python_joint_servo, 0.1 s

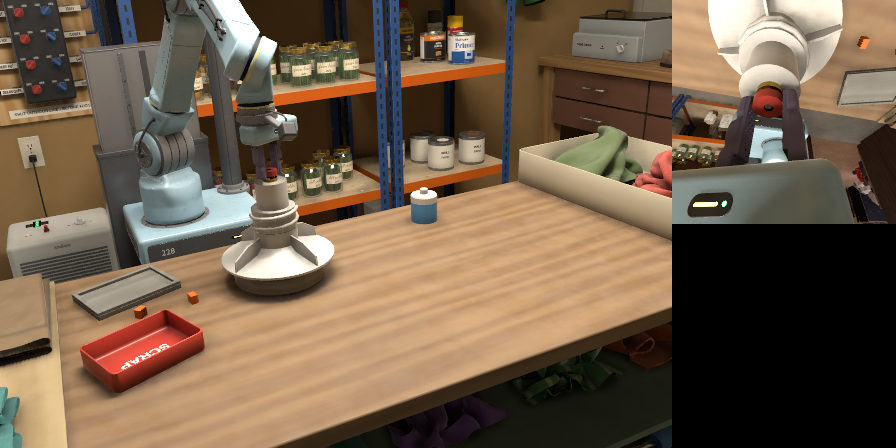R joints -26 25 -22 94 -10 74 134, 556 89 208, 0 0 -100, 44 -90 0, 26. Torso joints 448. Base. Camera 1591 -224 521, -86 37 -37, 42 91 -6
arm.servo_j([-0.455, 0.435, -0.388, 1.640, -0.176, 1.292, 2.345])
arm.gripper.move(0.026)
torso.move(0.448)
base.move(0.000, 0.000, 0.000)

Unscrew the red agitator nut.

arm.servo_j([-0.417, 0.438, -0.334, 1.627, -0.199, 1.296, 2.150])
arm.gripper.move(0.015)
